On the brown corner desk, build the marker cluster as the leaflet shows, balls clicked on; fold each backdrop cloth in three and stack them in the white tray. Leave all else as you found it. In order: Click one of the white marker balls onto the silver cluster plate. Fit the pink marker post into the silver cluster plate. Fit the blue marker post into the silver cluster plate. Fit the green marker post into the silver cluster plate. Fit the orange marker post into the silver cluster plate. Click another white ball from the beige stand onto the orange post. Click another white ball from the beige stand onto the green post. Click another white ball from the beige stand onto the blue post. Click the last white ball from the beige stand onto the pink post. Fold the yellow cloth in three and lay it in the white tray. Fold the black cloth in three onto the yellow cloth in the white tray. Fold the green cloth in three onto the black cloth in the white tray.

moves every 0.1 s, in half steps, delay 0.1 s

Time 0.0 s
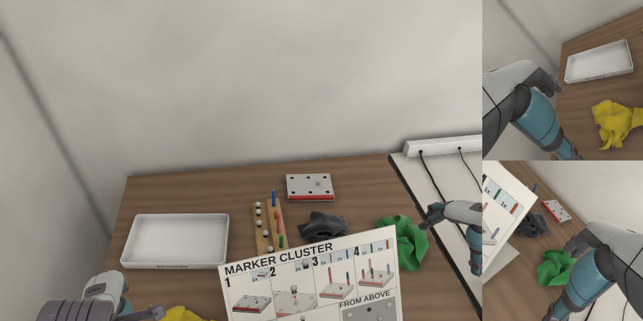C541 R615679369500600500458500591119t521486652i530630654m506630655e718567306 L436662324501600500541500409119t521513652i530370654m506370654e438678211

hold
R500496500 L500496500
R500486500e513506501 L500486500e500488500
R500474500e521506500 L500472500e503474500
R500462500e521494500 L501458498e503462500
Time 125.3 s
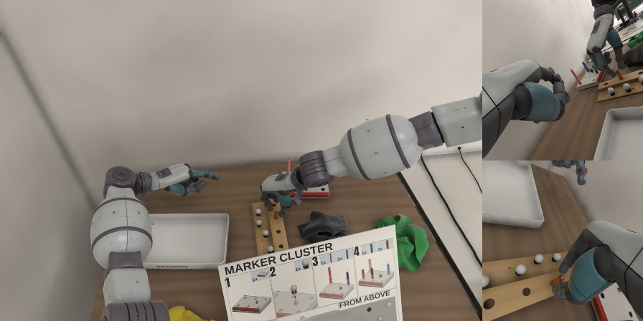C541 R516714433500600500421500562008t522538653i524578655m508554592e634602395 L454700444543587526426550454000t544404617i540364650m508450580e442661316

hold
hold
hold
hold
Rt500502500i500498500
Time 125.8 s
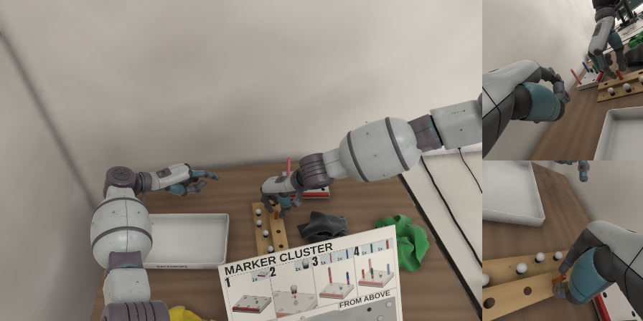C541 R516716433500600500421500562008t522538653i524578655m508554592e634603395 L454700444543586526426550454000t544404617i540364650m508450580e442661316

Rt500505500i501495500
hold
Rt500505500i501495500
Rt500505500i500495500
Rt500502500i500495500
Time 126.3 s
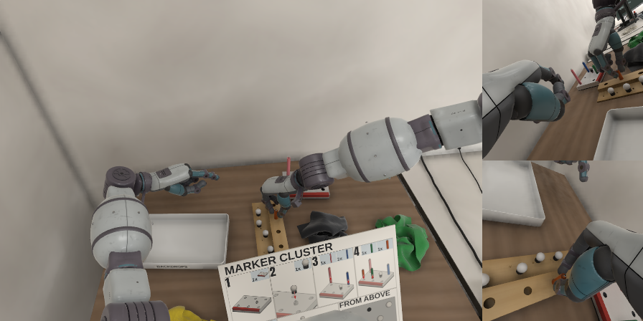C541 R516716433500600500421500562000t522543653i525573655m508554592e634603395 L454700444543586526426550454000t544404617i540364650m508450580e442661316

Rt500503499i500496499
Rt500508497i501493497m500500497
Rt501513496i502490496m500500496
Rt501512496m500500496
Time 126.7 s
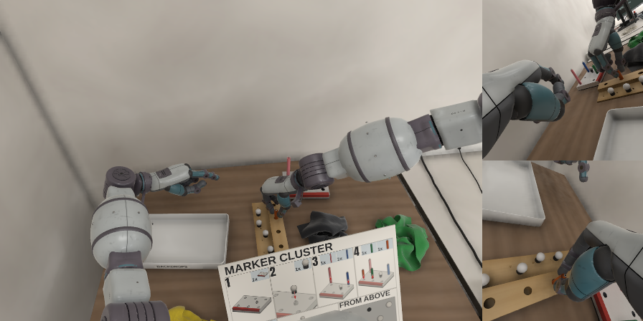C541 R516716433500600500421500562000t521544653i524571655m508554591e634603395 L454700444543586526426550454000t544404617i540364650m508450580e442661316

Ri502488496m500500496
Rt502511497m500500496
Rm500500496
Rm501500496
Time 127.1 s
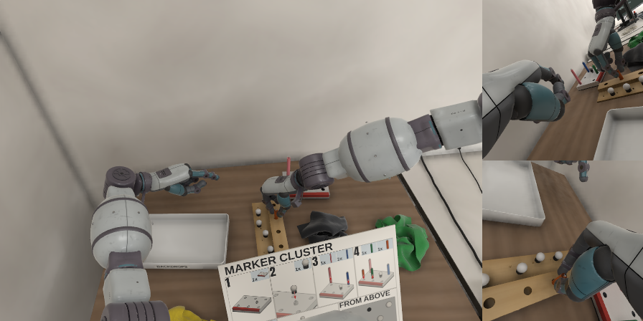C541 R516716433500600500421500562000t521545653i524571655m508554585e634603395 L454700444543586526426550454000t544404617i540364650m508450580e442661316

hold
Rm500500496
R500494500
R500488500
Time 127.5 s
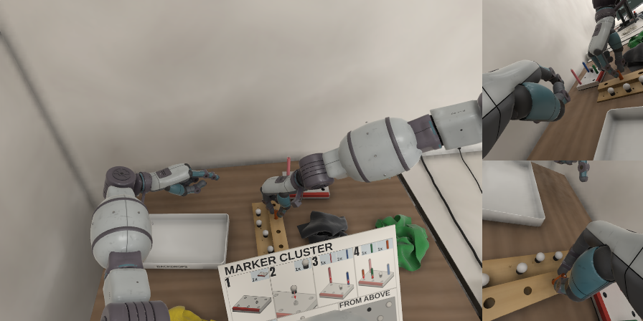C541 R516716433500600500421500562000t521545653i524571655m509554581e634603395 L454700444543586526426550454000t544404617i540364650m508450580e442661316

R499484502m500501498
R500486500e499484502
R500486500
R500484500
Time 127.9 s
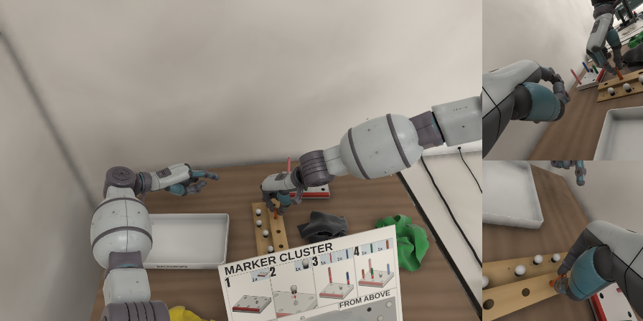C541 R516713433500600500421500562000t521545653i524571655m509555579e635601395 L454700444543586526426550454000t544404617i540364650m508450580e442661316

R501482498
R502474501
R506470513
R512472528
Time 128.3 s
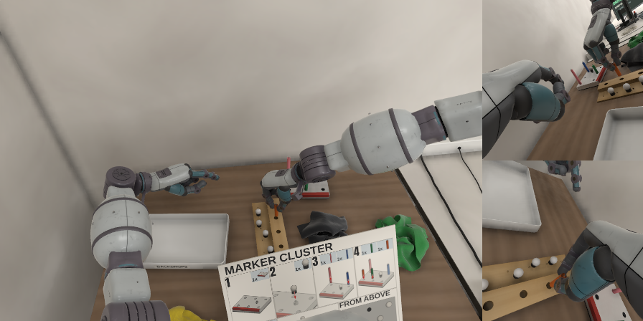C541 R516708433500600500421500562000t521545653i524571655m509555578e635598396 L454700444543586526426550454000t544404617i540364650m508450580e442661316

R518484541500502500500
R523494551502502501500e503482502
R526500555e501484503
R527500557e499486502
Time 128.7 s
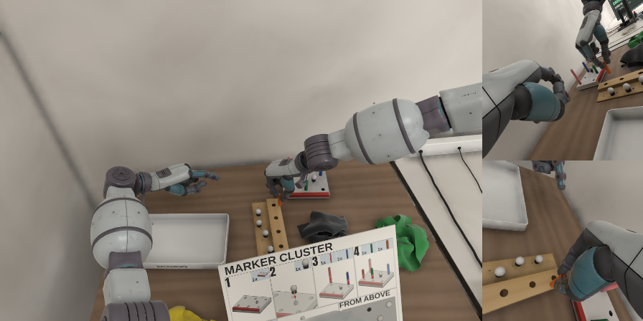C541 R521705442500600501422499562000t521545653i524571655m509555578e636594396 L454700444543587526426550454000t544404617i540364650m508450580e442661316

R525500556501502503500e497488501
R525498556
R526500555502500501500
R524502554502500501500
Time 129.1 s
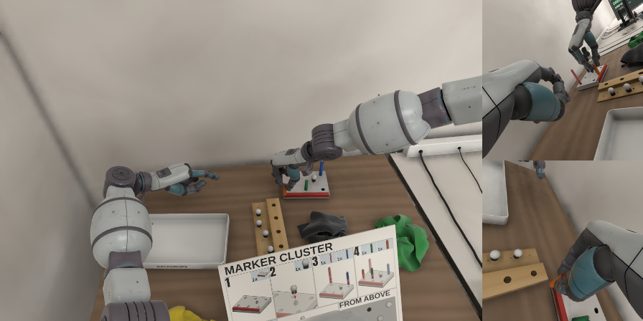C541 R526705453498600501422498563000t521545653i524571655m509555578e636591396 L454700444543586526426550454000t544404617i540364650m508450580e442661316

R521510547502502501500e500512500
R517516538502502501500e506530497
R513526521
R506524510
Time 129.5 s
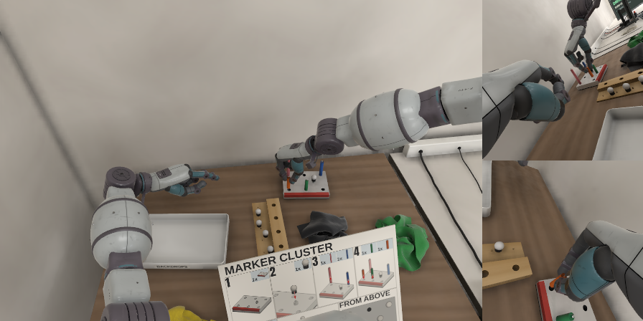C541 R530708462498600502423497564000t521545653i524571655m509555578e635593396 L454700444543587526426550454000t544404617i540364650m508450580e442661316

R500516500
hold
R500500500
hold
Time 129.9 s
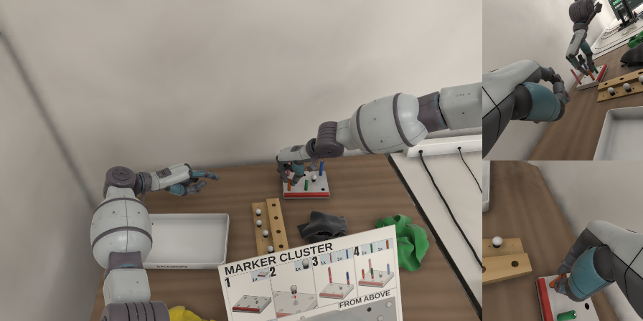C541 R530711463497600502423497564000t521545653i524571655m509555578e635596396 L454700444543586526426550454000t544404617i540364650m508450580e442661316

hold
R499502502
R501502503
R499504502
R500506500
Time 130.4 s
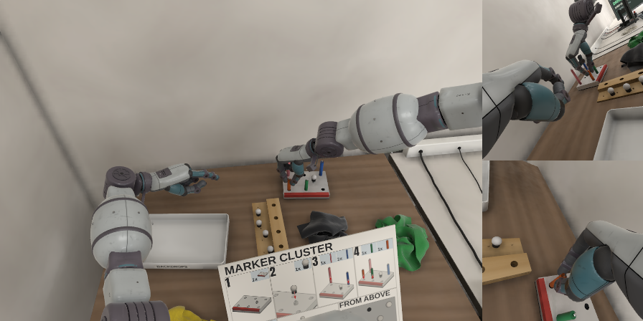C541 R530711463498600502423497564000t521545653i524571655m509555578e634596396 L454700444543586526426550454000t544404617i540364650m508450580e442661316

R500508500
R502508501
R500506500
R500506500
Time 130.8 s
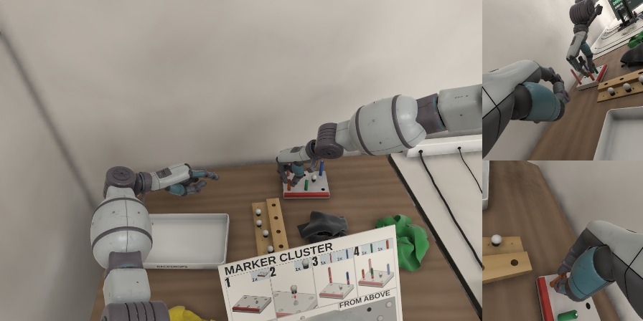C541 R530713463497600502423497564000t521545653i524571655m509555578e634597396 L454700444543587526426550454000t544404617i540364650m508450580e442661316

R500504500
hold
hold
R500504500
R500508500
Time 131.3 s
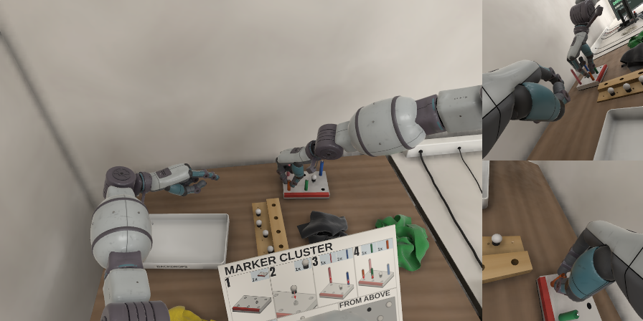C541 R530713463497600502423497564000t521545653i524571655m509555578e634598396 L454700444543586526426550454000t544404617i540364650m508450580e442661316

R500510500
R500510500
R500510500t503511496
R500510500
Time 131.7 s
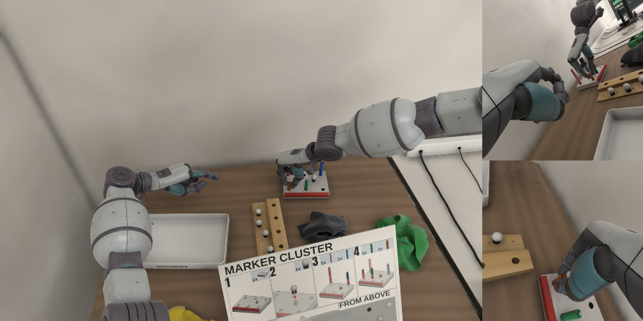C541 R530715463498600502423497564000t521545653i524571655m509555578e633599396 L454700444543587526426550454000t544404617i540364650m508450580e442661316

R500508500
R500508500
hold
hold
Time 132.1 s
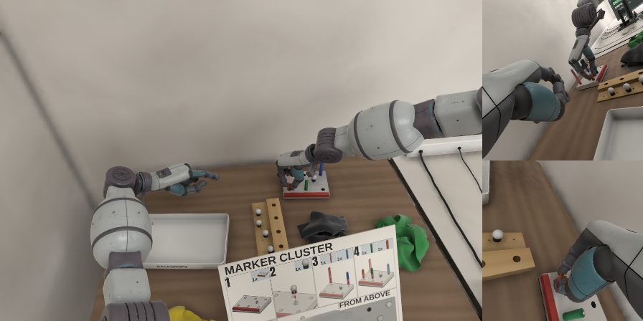C541 R530717463497600502423497564000t522545652i524571655m509555578e633600396 L454700444543586526426550454000t544404617i540364650m508450580e442661316

hold
Rt501506499i501494499
R500502500t500500501i500500501
Rt500499500i500501500
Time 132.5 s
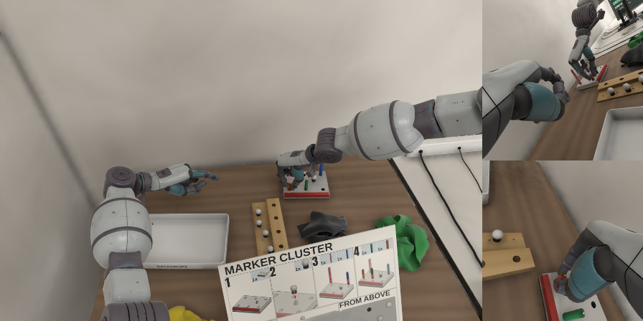C541 R530716463497600502423497564000t522544653i524571655m509555578e633601396 L454700444543586526426550454000t544404617i540364650m508450580e442661316

hold
Rt500499499i500501499
hold
Rt500495500i499505500m500500501
